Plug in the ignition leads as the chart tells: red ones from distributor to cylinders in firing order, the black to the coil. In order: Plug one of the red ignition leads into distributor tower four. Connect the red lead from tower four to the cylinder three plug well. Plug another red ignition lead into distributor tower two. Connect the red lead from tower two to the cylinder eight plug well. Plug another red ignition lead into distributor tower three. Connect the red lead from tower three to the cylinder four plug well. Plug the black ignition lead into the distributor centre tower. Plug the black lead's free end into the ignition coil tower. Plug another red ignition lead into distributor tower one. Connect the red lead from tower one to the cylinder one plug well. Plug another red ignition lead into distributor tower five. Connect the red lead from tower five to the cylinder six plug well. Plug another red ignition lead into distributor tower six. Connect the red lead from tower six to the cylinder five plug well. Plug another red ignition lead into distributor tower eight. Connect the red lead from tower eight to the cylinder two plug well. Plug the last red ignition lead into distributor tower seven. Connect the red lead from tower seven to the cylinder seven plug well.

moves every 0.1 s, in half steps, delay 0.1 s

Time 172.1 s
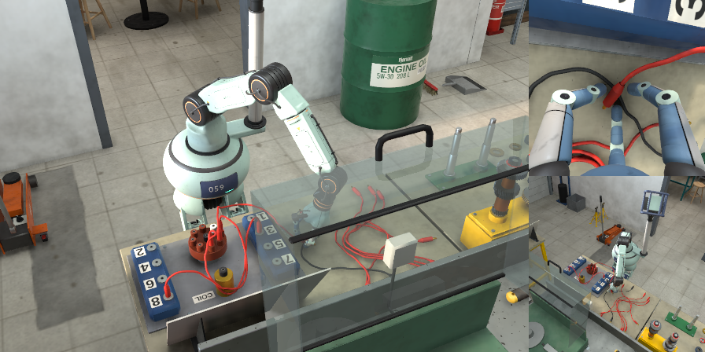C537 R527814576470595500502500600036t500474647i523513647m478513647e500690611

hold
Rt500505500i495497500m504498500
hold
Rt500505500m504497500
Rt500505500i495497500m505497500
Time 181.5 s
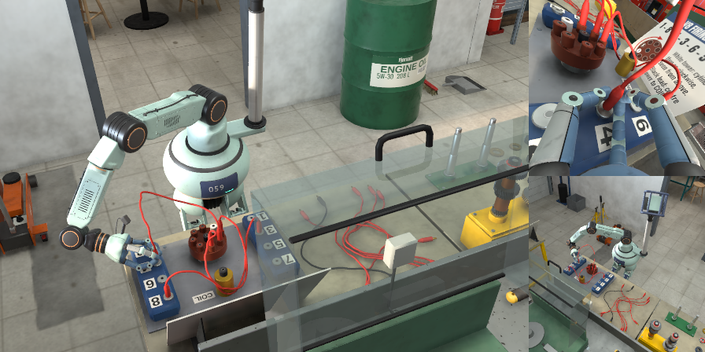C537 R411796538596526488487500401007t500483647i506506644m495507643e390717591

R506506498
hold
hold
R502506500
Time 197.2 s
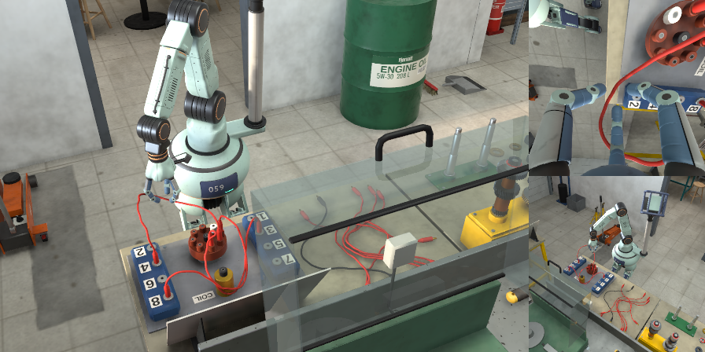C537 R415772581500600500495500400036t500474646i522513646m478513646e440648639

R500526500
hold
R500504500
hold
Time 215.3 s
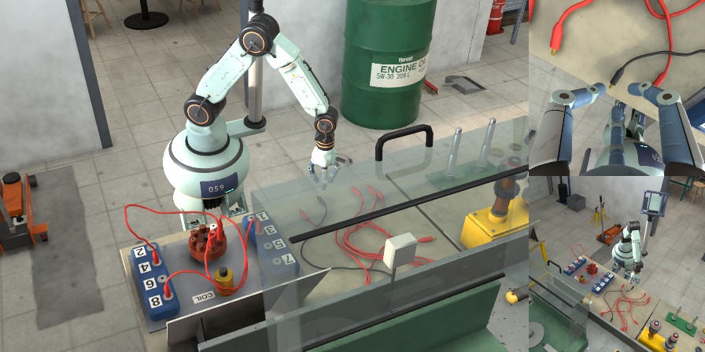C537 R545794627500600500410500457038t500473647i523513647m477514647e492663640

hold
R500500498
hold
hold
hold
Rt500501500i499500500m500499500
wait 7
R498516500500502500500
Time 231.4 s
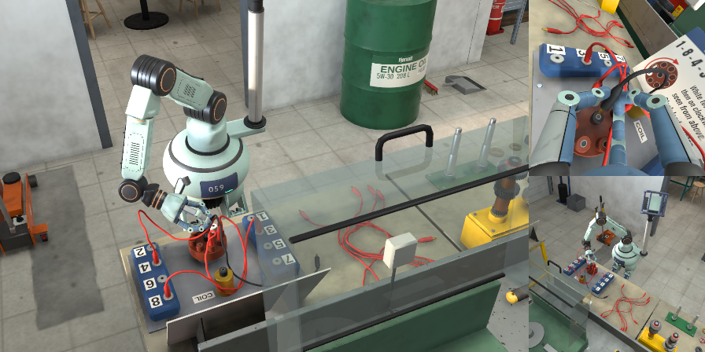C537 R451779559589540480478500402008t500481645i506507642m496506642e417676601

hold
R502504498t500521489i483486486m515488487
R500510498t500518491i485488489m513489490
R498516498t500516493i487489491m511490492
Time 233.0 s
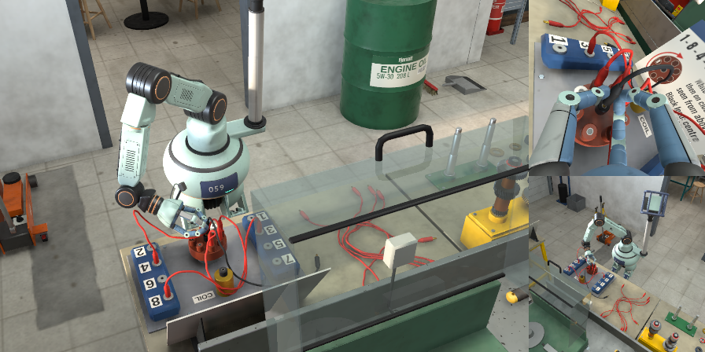C537 R446785559589540480478500402009t500481646i509507644m497506642e413680599

R498506500
R502508498
R504508498
R504508498
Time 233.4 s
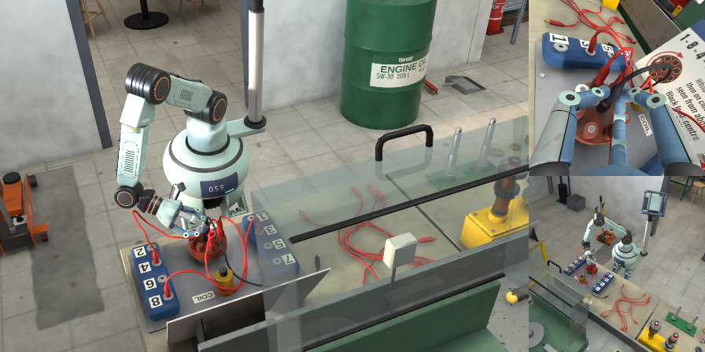C537 R446786559589540480478500402009t500481646i509507644m497507642e412681598

R504508498
R504508498
R504508498
R502508498
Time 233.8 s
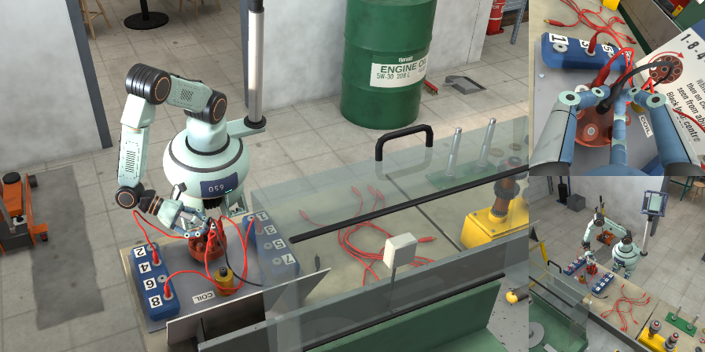C537 R447786559589540480478500402009t500481646i509506644m498507642e412681598

R500506498
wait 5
Rt500512495i490493494m503495497
Rt500505498i499498498m495499501
R500506498500500504500t500498500i508503501m486505504
Rt500495501i511505502m482507505
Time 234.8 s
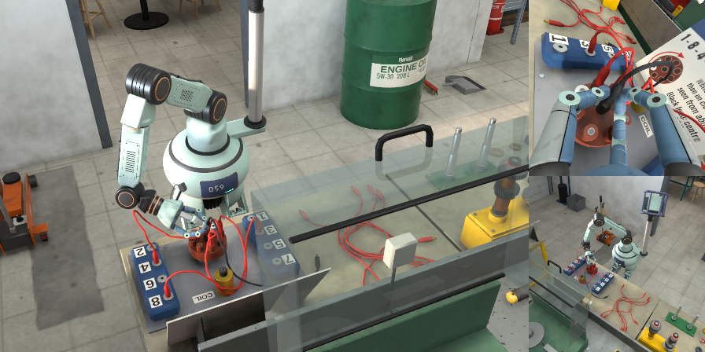C537 R447786559589540480478500402010t500480646i510507644m497507642e412681598

R500504498502500506500i512505502m481507505
R500502500502500510500t500496500i510504502m479506505
R500500500503500516500t500499500i508503502m478505505
R500500500505500520500i501501501m478505505
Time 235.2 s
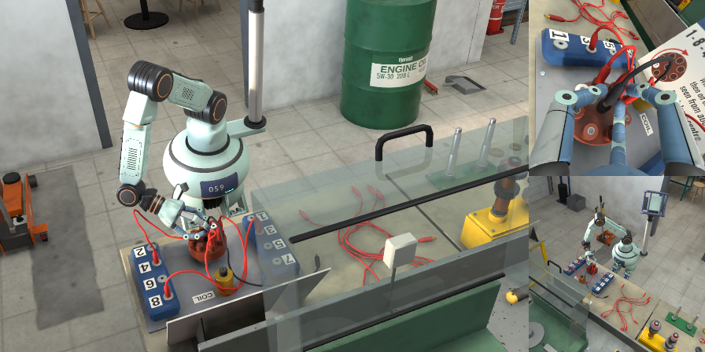C537 R447786559587546480478499402027t500476647i522512646m489511643e414679599

R500498500507500528500i498499500m478505505
R502498500509500532500m478505504
R502498500510500534500m479504504
R502498498508500536500m481504504
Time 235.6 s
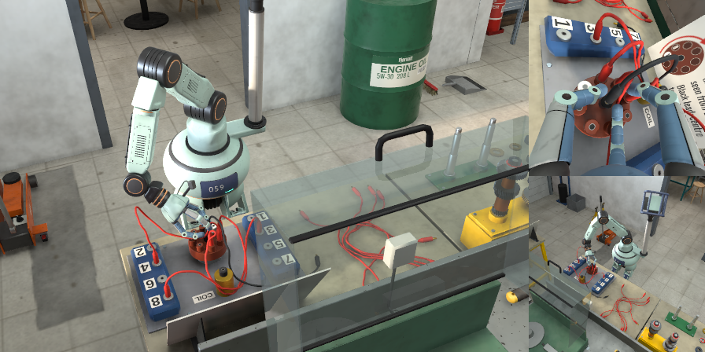C537 R448786560576563483479500402032t500476647i521512647m480512645e421671604

R502498498508500536500
R502498500508502536500m484504504
R502498500508502536500
R504498498510500536500m487504504
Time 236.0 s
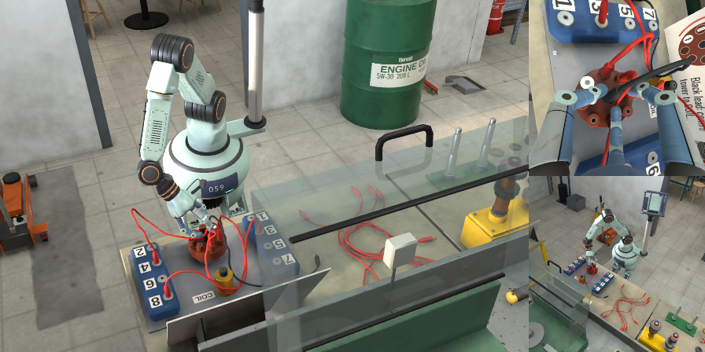C537 R448786560557581487478500402035t500476647i521512647m475512647e430663611

R504500498510500536500m489504503
R504500498508502534500m491504503
R502500498506502534500m492503503
R504502498508500534500m493503503
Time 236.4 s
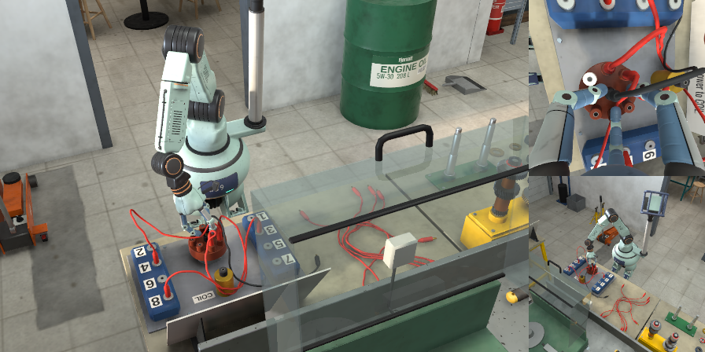C537 R449786560535593493478500402036t500476647i521512647m474513648e438659616

R504502498508500534500m494503502
R504502498505500532500m494503502
R502502498505500526500m495502501
R502502498505502522500m496502501
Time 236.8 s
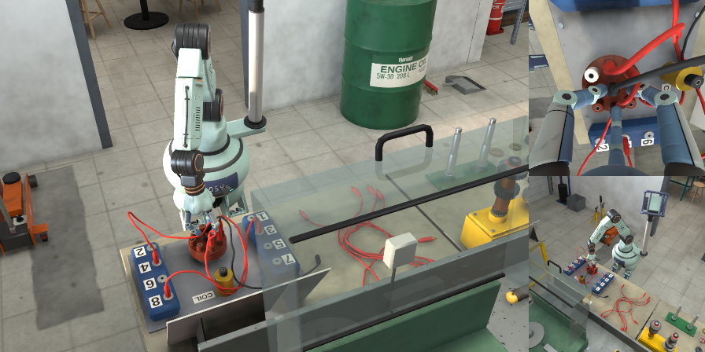C537 R449786560512599497479500402035t500476647i521512647m475513648e445658618

R502502498503502518500
R502502498503500512500m498501501
R500502500502500506500
Rm499501500
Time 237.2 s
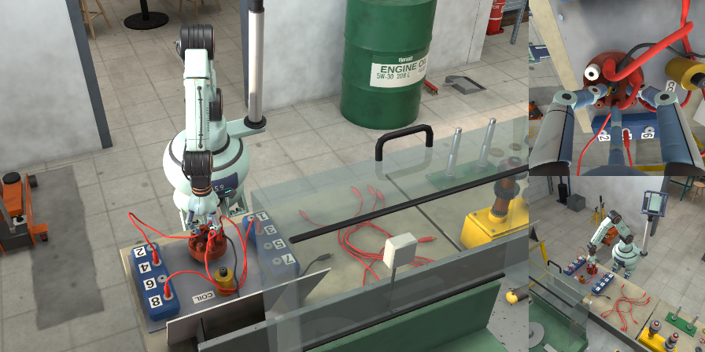C537 R449787560501600500478500402035t500476647i521512647m475513648e448658617

R498500500m500501500
hold
Rm500501500
hold
Rm500501500
Rm500501500
R500498498t500498500i502501500m498501500
R500484498
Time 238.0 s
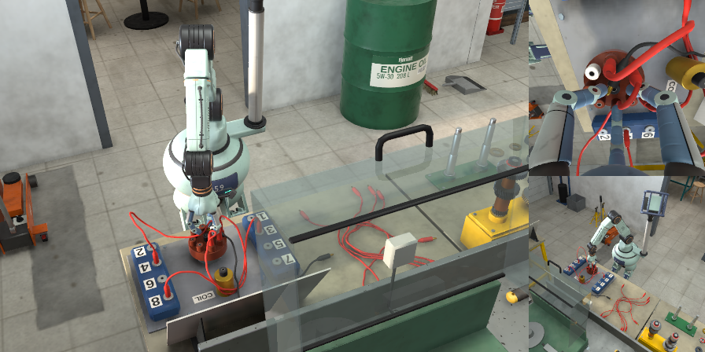C537 R449787560500600500478500402033t500476647i521512647m478513647e448658617

R500464500
R500440502
R500424500m501500500
R500416500
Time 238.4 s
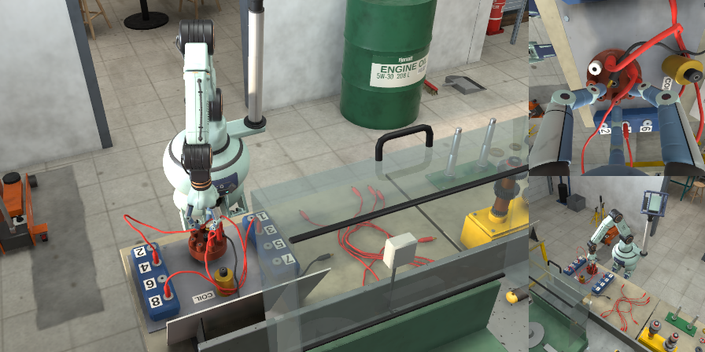C537 R449779560500600500478500402037t500474647i523513647m476514647e448655622

R500418500
R500424500
R500432500500500502500
R500448500
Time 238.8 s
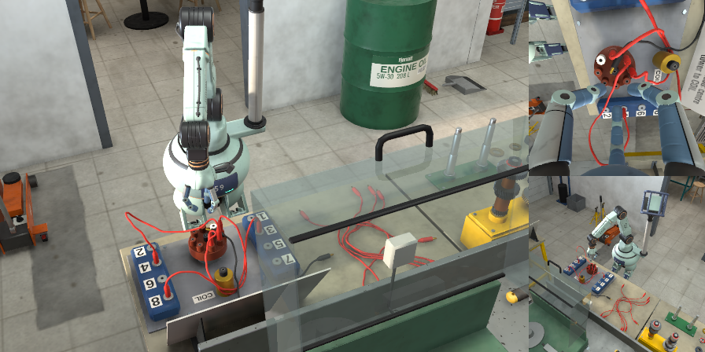C537 R449761560501600500478500402036t500474647i523513647m478513647e447651633

R500464500
R498482498
hold
hold
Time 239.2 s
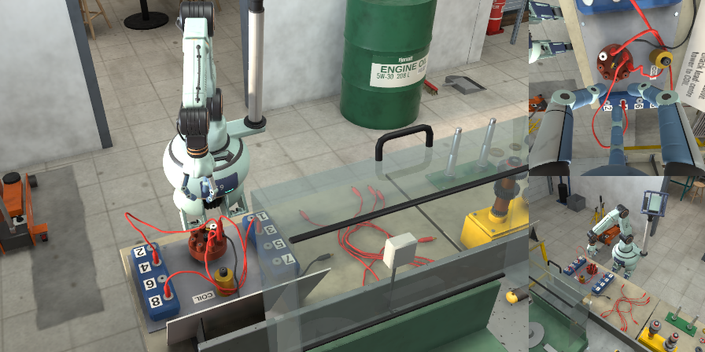C537 R449752560500600500478500402036t500474647i523513647m478513647e447649637

hold
hold
R514482499500512500500
R532466497500524500500
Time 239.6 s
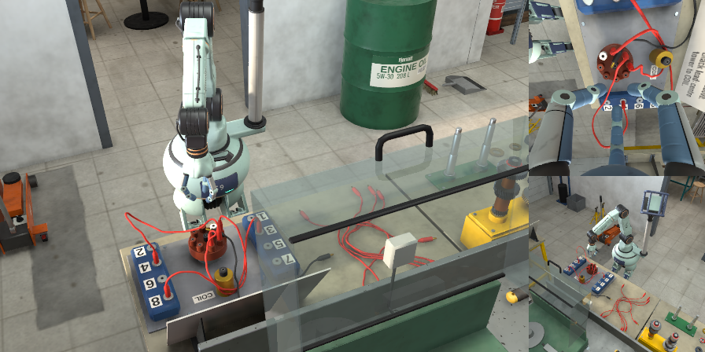C537 R449752560500600500477500403036t500474647i523513647m478513647e447649637

R568476493500534500500
R602494487500540498500
R615510485500540498500
R615518485500538500500
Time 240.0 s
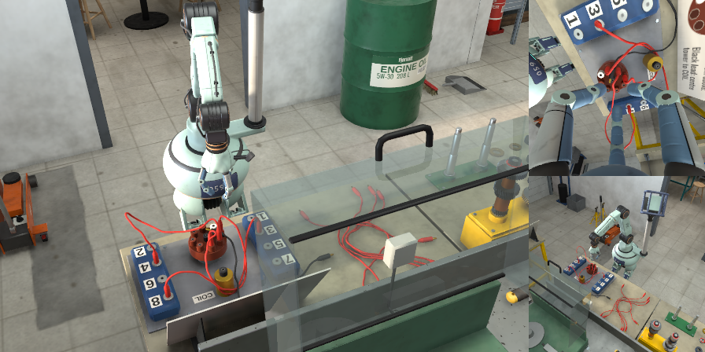C537 R466748558500600500452500412036t500474647i523513647m478513647e450649636

R615520485498538498500
R618522487498538498500
R618522487500538498500
R617522485500540498500
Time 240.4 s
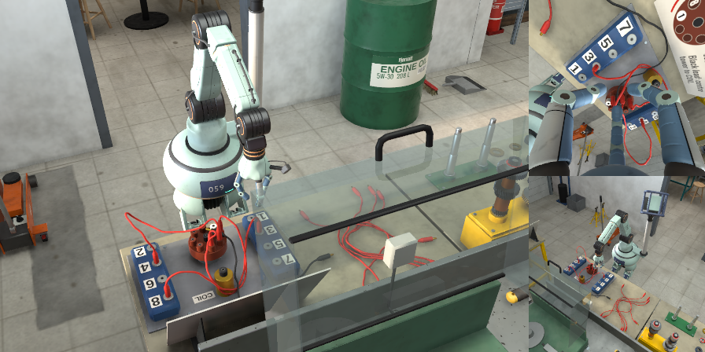C537 R492752555499600500429500430036t500474647i523513647m478513647e458654628

R613528485498540498500
R612536487498540498500
R602556489498542498500
R586576490498542498500
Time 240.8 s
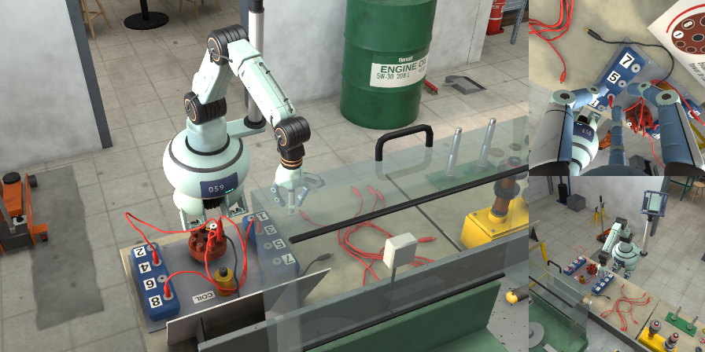C537 R517759552499600500411499455036t500474647i523513647m478513647e470662619

R566594493500542498500
R550606494500540496500
R538604496498534498500
R530592497498530498500
